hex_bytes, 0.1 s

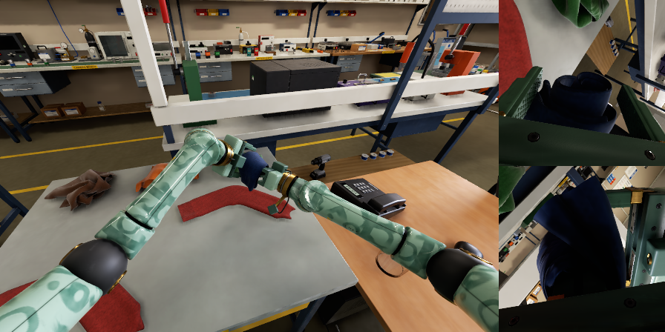R 2 364 475, -77 -3 64, -54 -49 -68, 5. L -11 372 500, 48 64 59, 41 -77 49, 84. Base. Head -6 38. Camera 1320, 0 61 79, 100 0 0

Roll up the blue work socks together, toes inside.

800800800800800800F5B80080080080080080049C800800800800800
